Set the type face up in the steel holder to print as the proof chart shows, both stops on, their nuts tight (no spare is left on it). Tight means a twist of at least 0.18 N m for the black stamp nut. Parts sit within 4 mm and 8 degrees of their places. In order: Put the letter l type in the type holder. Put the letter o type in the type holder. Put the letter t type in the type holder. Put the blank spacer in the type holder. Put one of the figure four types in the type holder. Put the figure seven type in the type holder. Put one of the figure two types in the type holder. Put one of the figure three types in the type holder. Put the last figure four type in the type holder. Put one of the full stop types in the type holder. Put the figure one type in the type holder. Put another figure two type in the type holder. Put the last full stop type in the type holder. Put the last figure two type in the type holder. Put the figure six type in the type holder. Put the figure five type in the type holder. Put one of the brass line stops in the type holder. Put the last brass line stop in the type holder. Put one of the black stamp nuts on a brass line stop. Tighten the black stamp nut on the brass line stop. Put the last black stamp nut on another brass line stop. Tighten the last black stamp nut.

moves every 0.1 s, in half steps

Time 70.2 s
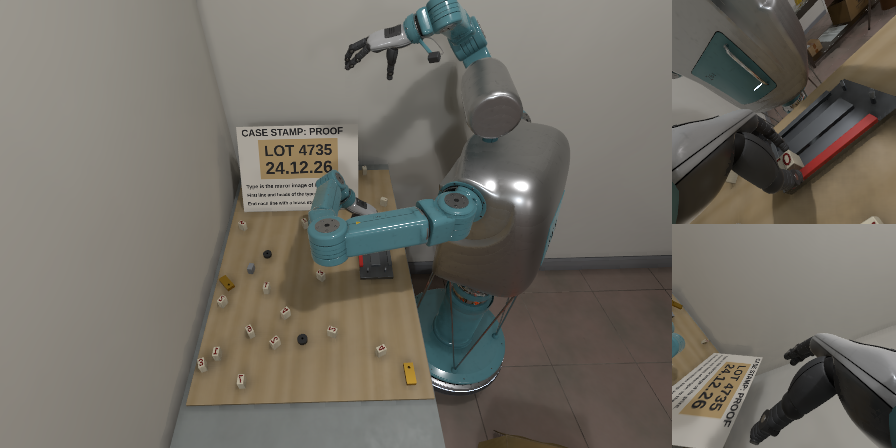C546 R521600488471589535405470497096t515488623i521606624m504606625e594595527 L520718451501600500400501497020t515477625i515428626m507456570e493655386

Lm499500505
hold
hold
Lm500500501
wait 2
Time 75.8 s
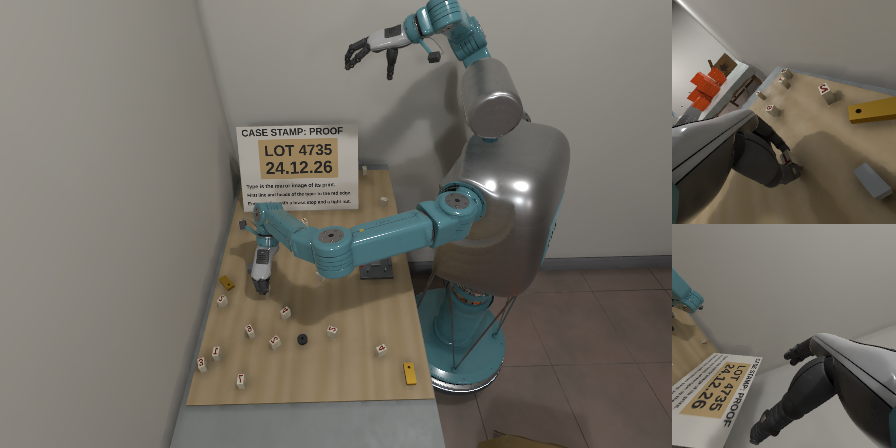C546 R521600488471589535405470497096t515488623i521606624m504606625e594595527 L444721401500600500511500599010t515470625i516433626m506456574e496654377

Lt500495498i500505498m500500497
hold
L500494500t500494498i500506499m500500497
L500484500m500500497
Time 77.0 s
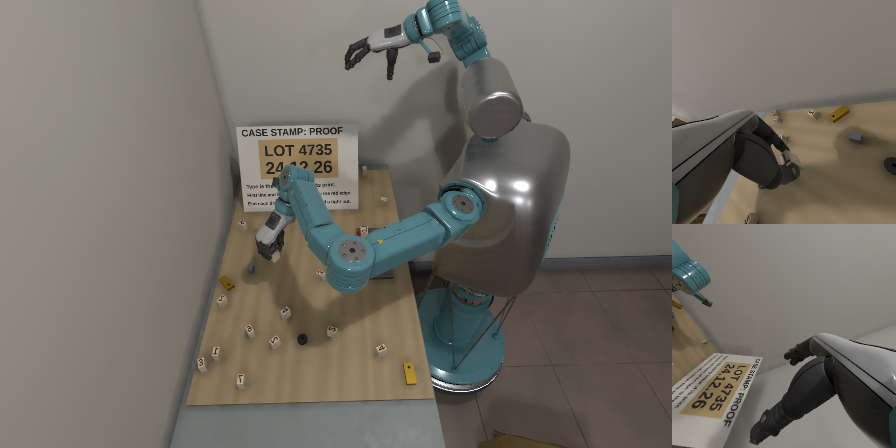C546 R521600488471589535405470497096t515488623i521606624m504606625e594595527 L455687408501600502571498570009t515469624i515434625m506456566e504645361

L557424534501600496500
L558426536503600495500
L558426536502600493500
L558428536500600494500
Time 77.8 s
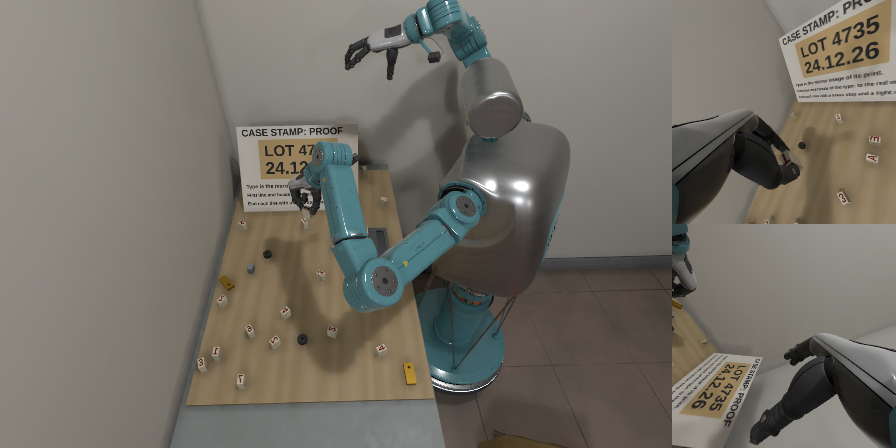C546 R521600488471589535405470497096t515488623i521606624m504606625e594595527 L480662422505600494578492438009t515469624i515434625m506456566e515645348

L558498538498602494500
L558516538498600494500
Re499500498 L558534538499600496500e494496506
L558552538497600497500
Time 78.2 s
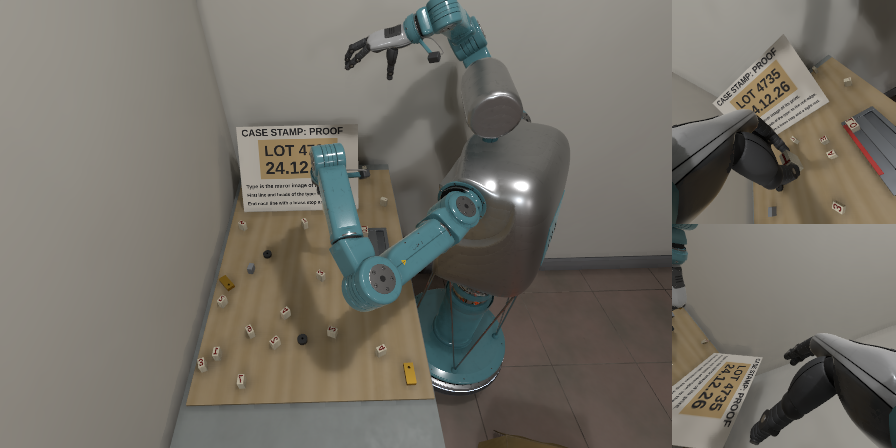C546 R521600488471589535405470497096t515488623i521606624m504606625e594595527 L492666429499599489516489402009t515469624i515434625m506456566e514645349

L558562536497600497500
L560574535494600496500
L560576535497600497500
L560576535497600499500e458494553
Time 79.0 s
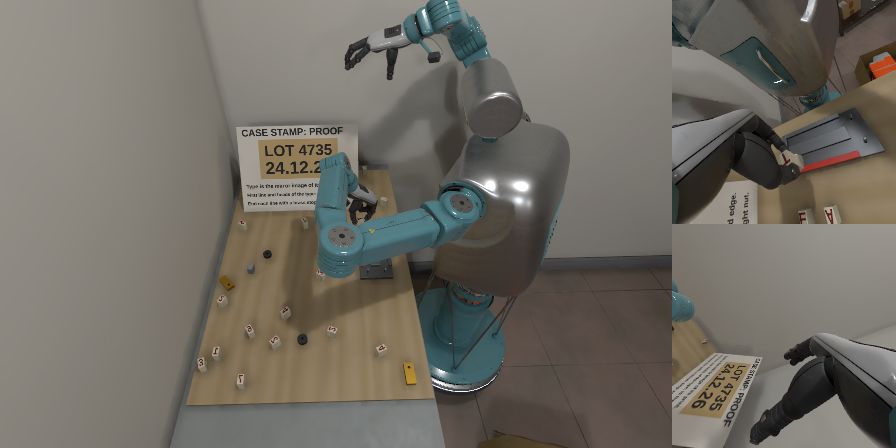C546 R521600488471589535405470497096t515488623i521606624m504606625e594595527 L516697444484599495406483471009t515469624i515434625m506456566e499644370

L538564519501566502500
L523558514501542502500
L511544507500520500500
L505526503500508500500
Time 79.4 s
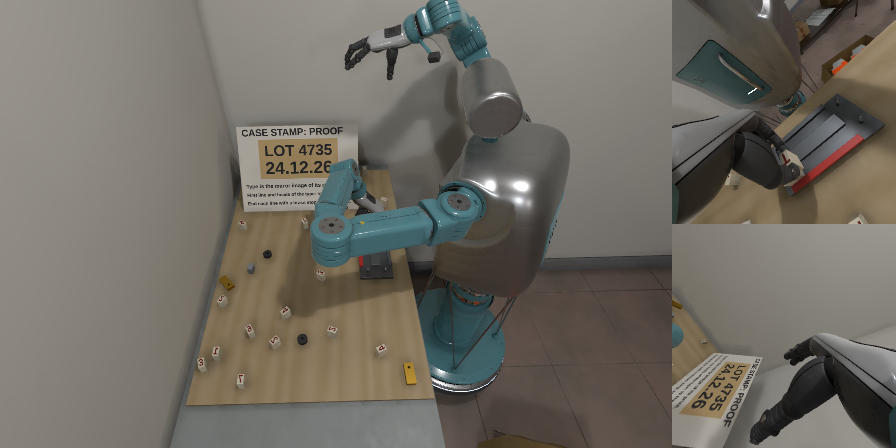C546 R521600488471589535405470497096t515488623i521606624m504606625e594595527 L521708446483598499402483498009t515469624i515434625m506456566e495648381

L503512501
L500504500
Lt499495499
hold
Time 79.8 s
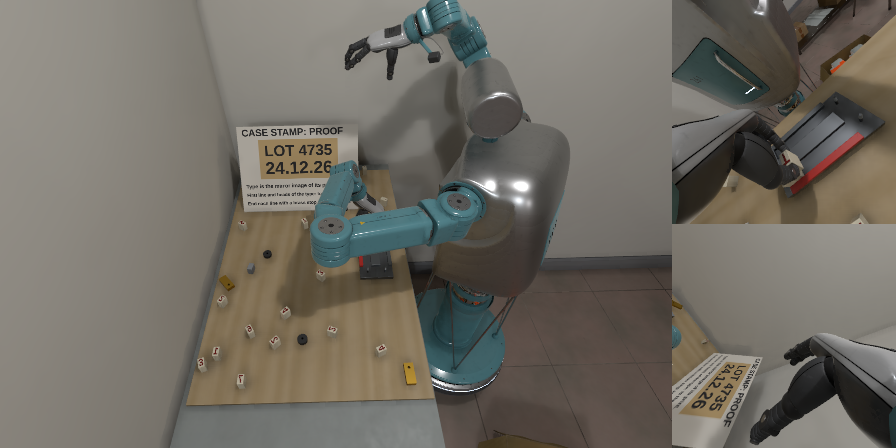C546 R521600488471589535405470497096t515488623i521606624m504606625e594595527 L521709446482598500402482498009t514469624i515434625m506456566e494649381

L500500500
hold
hold
L499512498
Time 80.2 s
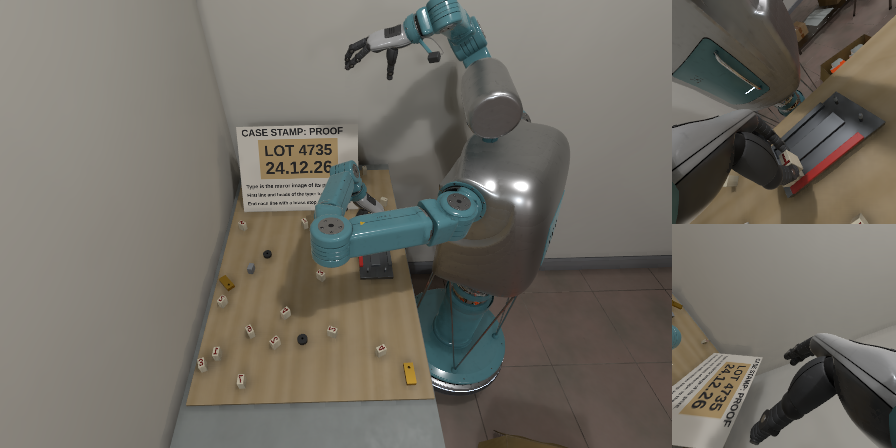C546 R521600488471589535405470497096t515488623i521606624m504606625e594595527 L521709446482598500402482498009t514469624i515434625m506456566e494649381

L499522496
L499530496e500506500
L498530501502502499500
L501522502t501495499
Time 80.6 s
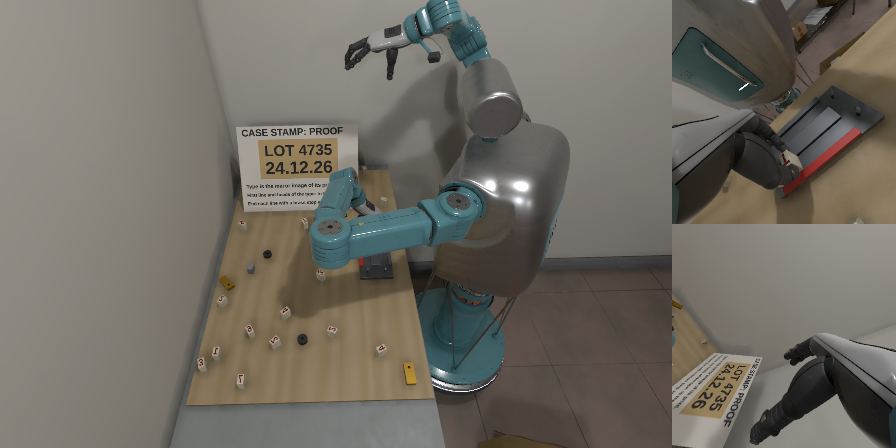C546 R521600488471589535405470497096t515488623i521606624m504606625e594595527 L521715446483598500402483499009t514469624i515434625m506456566e494651381

L503512501500500500500
L504506501
L504502501499500498500
L499502503500500487500
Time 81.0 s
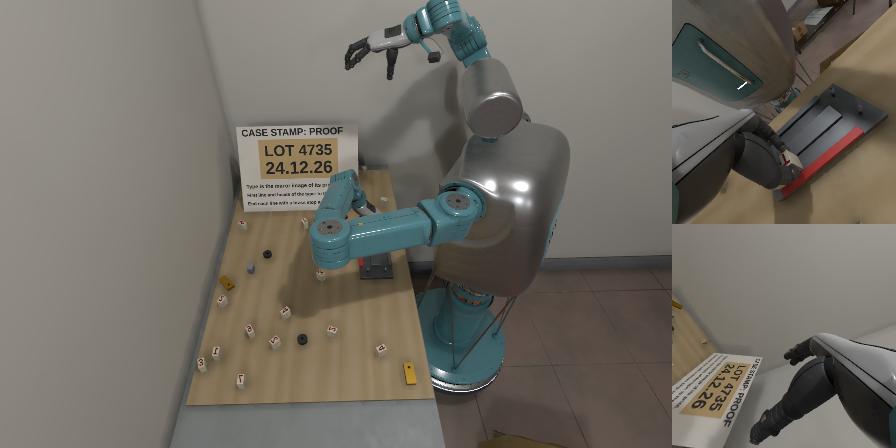C546 R521600488471589535405470497096t515488623i521606624m504606625e594595527 L521717446484599500401484499009t514470624i515434625m506456566e494652382

L492502502501500477500
L489504504500500475500
L491506505502500480500
L495506504501500489500
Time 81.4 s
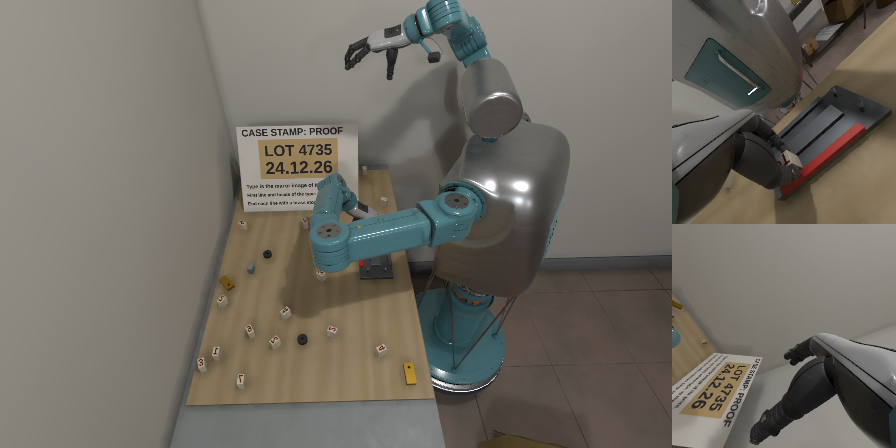C546 R521600488471589535405470497096t515488623i521606624m504606625e594595527 L520718447500600501400500499009t514470624i515435625m506456566e494654382

L498508501t501496499i501504499
Lt500499500i500501500
Lt500501500i500499500
Lt500501500
Lt500502500i500498500
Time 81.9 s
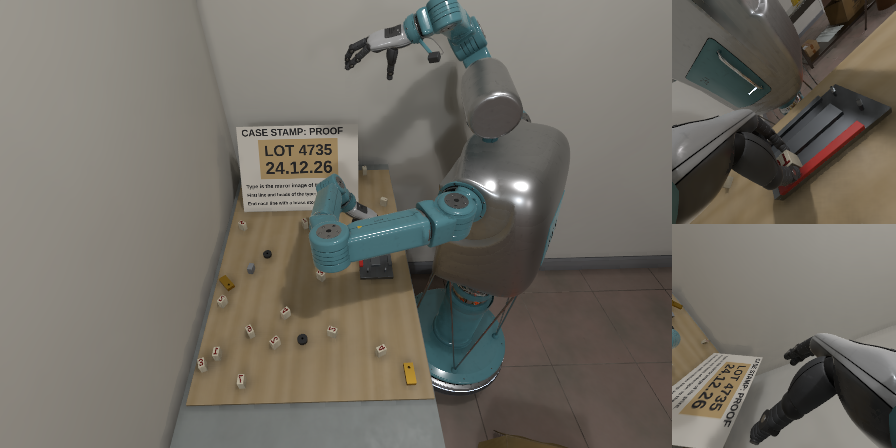C546 R521600488471589535405470497096t515488623i521606624m504606625e594595527 L520718447500600501400500499011t514471624i515433625m506456566e494655382

Lt500503500i500497500
Lt500506500i500494500m500500501
Lt500506500i500496500m500501503
Lt501504500i500498500m500500506
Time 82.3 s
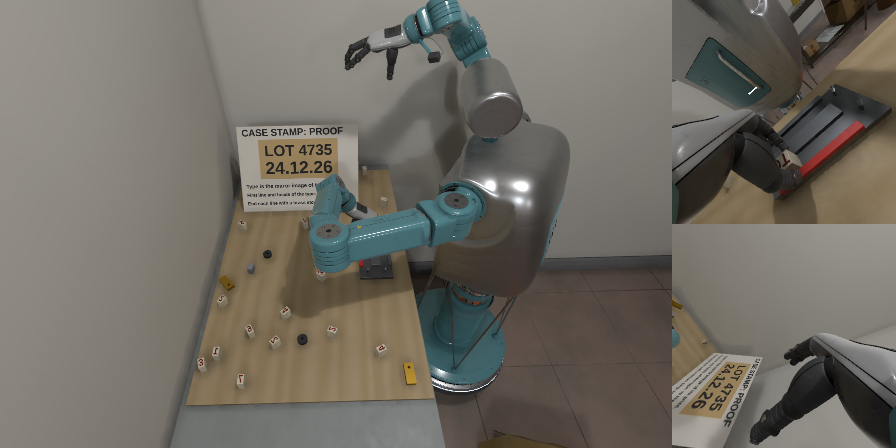C546 R521600488471589535405470497096t515488623i521606624m504606625e594595527 L520718447500600500400500499020t514477624i515428625m506457569e494655382

Lm500500506
Lm500500502
Lm500500502
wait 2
L500488500
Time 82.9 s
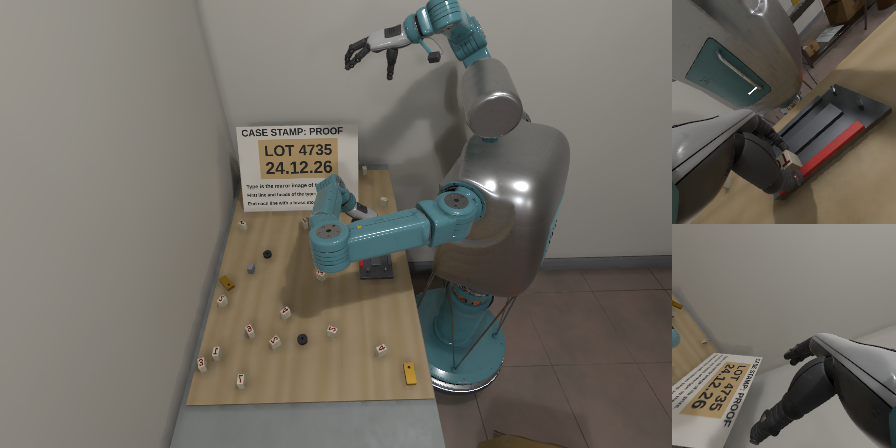C546 R521600488471589535405470497096t515488623i521606624m504606625e594595527 L520718447500600500400500499020t515478624i515428625m506457574e494655382

L500476500
L496458499
L484448497500498500500
L453450486500494500500e507476481
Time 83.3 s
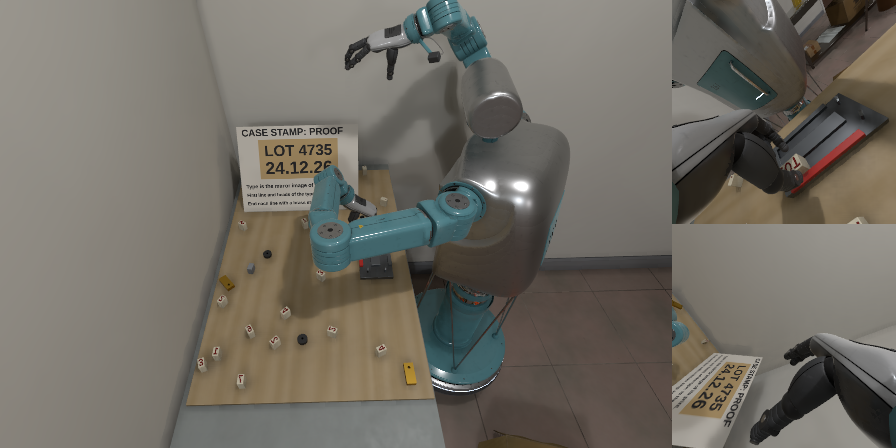C546 R521600488471589535405470497096t515488623i521606624m504606625e594595527 L517709447500600501400500498020t515478624i515428625m506457574e494652381

L421464475502490499500e510480472
L395480469502488499500
L381494465502486499500
L377500464503484501500
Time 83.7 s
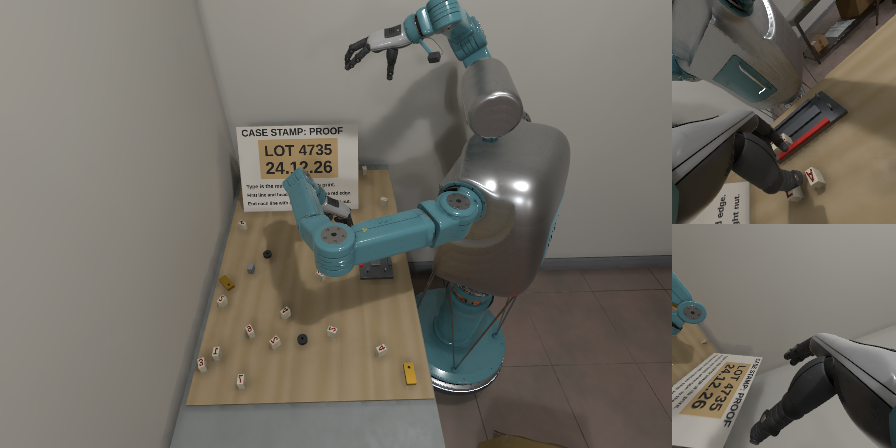C546 R521600488471589535405470497096t515488623i521606624m504606625e594595527 L495705440501600503401501488020t515478624i515428625m506457574e496650376

L376500462503482503500
L379500463503480503500e495500512
L379502463503474503500e492498521
L380502465505466503500e493498525
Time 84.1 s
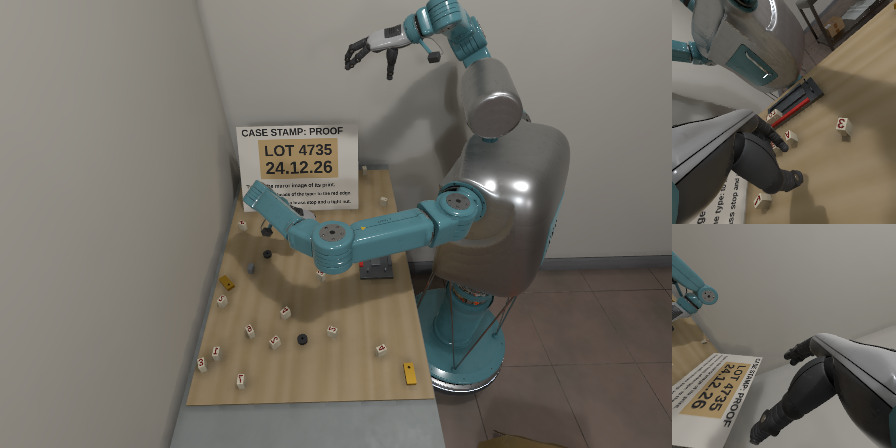C546 R521600488471589535405470497096t515488623i521606624m504606625e594595527 L470705432499600506404501471020t515478624i515428625m506457574e495651378

L384502466506456504500
L386502465507440508500
L388502467510426511500
L400502469511416513500
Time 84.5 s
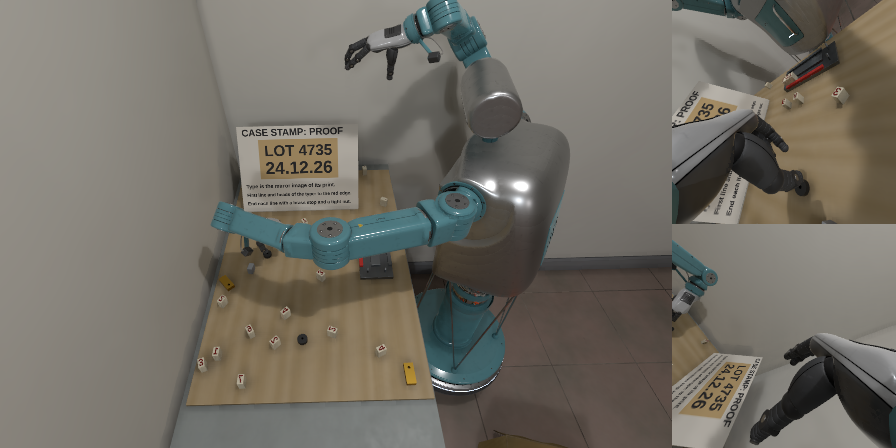C546 R521600488471589535405470497096t515488623i521606624m504606625e594595527 L446705425491599511427501432020t515478624i515428625m506457574e494652382

L414506473509412514500
L430516478507418515500
L443528485507432515500e519504450
L461538489504454511500
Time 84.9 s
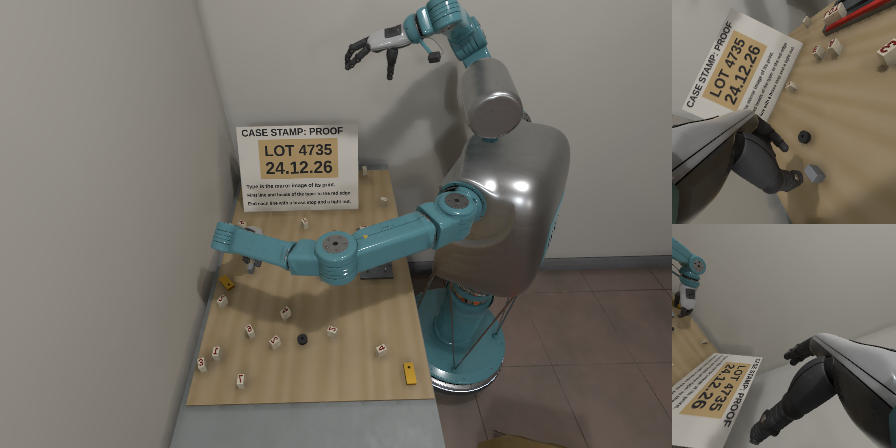C546 R521600488471589535405470497096t515488623i521606624m504606625e594595527 L432709421477597507471500404020t515478624i515428625m506457574e497654372

L477540495502472508500
L491534499501486504500
L496520501
L499508503
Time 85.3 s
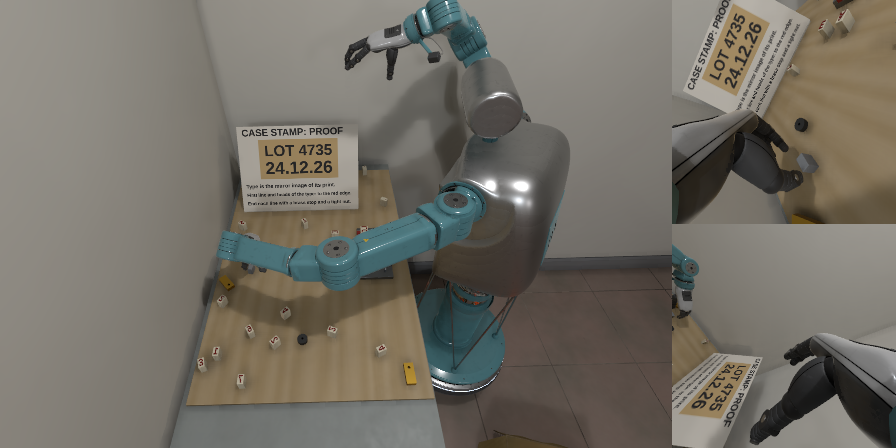C546 R521600488471589535405470497096t515488623i521606624m504606625e594595527 L430715420475597505480500402020t515478624i515428625m506457574e498656370

L501504502
hold
hold
hold
L500510500500492500500
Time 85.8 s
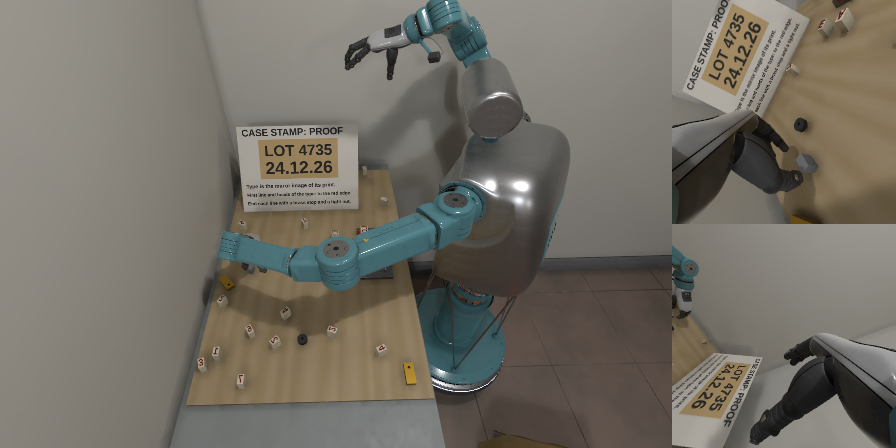C546 R521600488471589535405470497096t515488623i521606624m504606625e594595527 L430715421474597505480500402020t515478624i515428625m506457574e498656370

L501520497500486500500
L501528497500488500500
L499528498t500497500i500503500
L500522500t500495500i500505500
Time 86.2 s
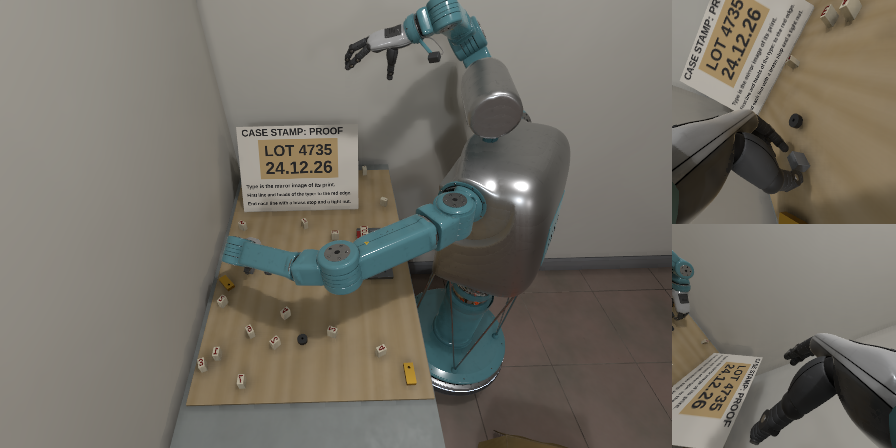C546 R521600488471589535405470497096t515488623i521606624m504606625e594595527 L430720420474597503487500401020t515477624i515428625m506457574e499658369

L501514502t500495500i500505500
L500508500t500495500i500505500
L500504500t500496500i500505500
Lt500496500i500506500
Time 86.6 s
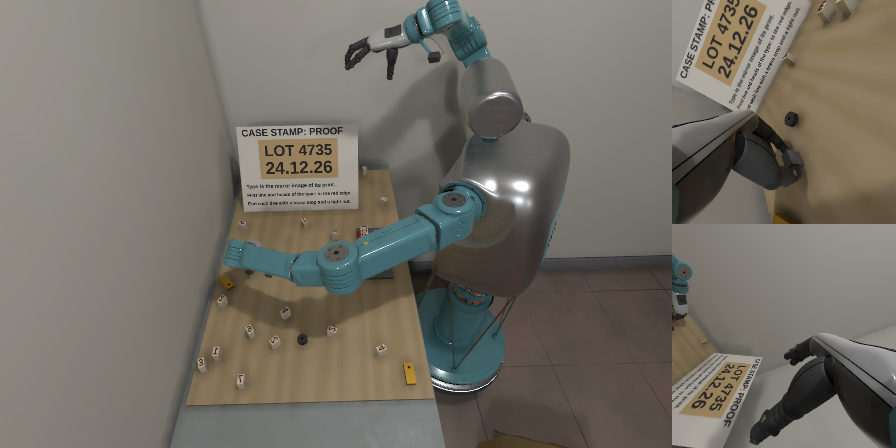C546 R521600488471589535405470497096t515488623i521606624m504606625e594595527 L430722420474597503487500401011t515472625i515434626m506457574e499658369

Lt500499500i500502500
Lt500495498i500505498m500500499
Li501505498m500500497
Lt500493498i501507498
L500494500m500500497
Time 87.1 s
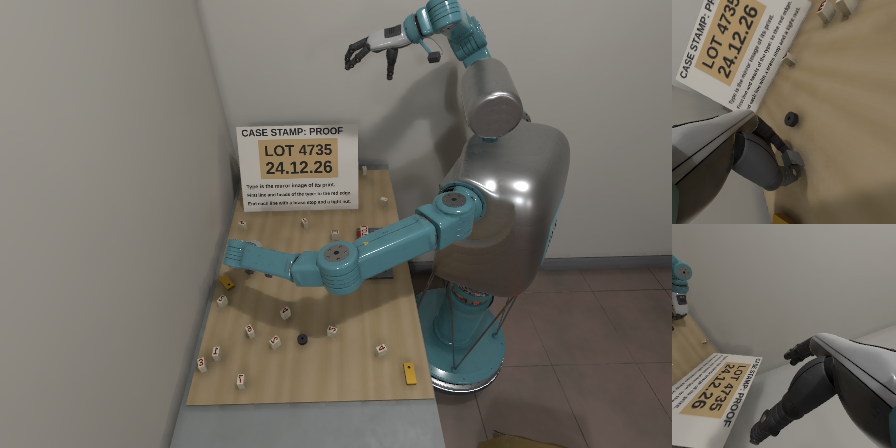C546 R521600488471589535405470497096t515488623i521606624m504606625e594595527 L430722420474597503487500401009t515471624i515436625m506457571e499658369

L500484500m500500497
L500466500m500500497
L503448501500502500500
L514434504497516499500t501494499m500499498
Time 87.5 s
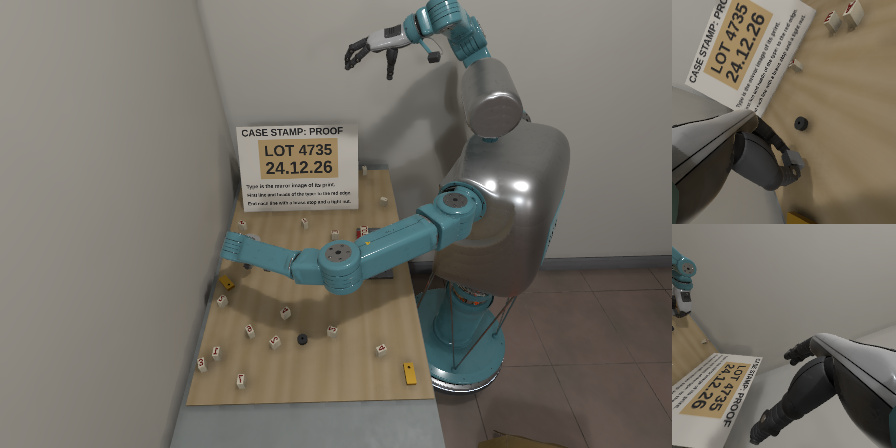C546 R521600488471589535405470497096t515488623i521606624m504606625e594595527 L430714420474597504486500401009t515471624i515436625m507457568e500656368

L532426509494540500500e499470503
L552436511492564502500e496470508
L566460515490580503500
L580482518491590505500
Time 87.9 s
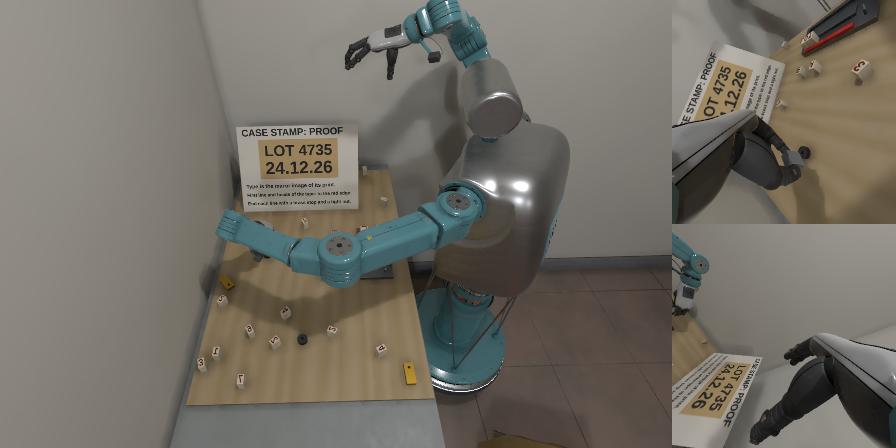C546 R521600488471589535405470497096t515488623i521606624m504606625e594595527 L442703423475596510442493419010t515471624i515436625m507456567e499651369

L593494522491592505500
L608498522494584506500
L619500525496572506500e514494472
L627500528497558505500e517494469
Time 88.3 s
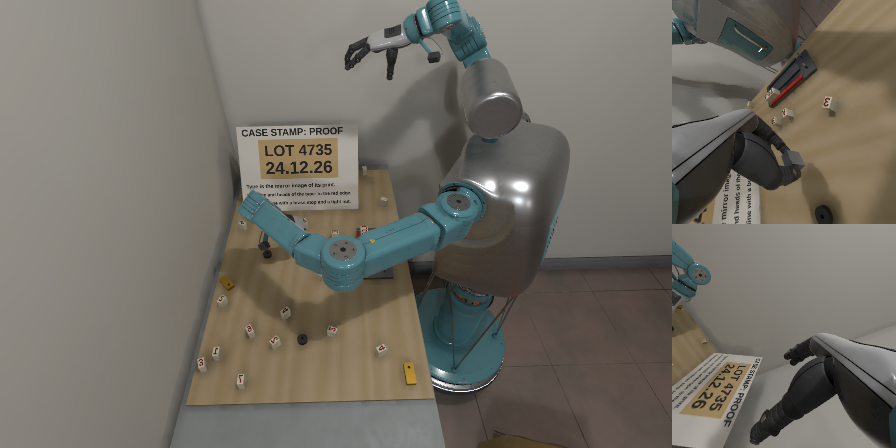C546 R521600488471589535405470497096t515488623i521606624m504606625e594595527 L465702428478596519408486463010t515471624i515436625m507456567e501650366

L629502530499546503500e515496474
L627502530498534501500
L627502530500526500500
L629500530500520500500
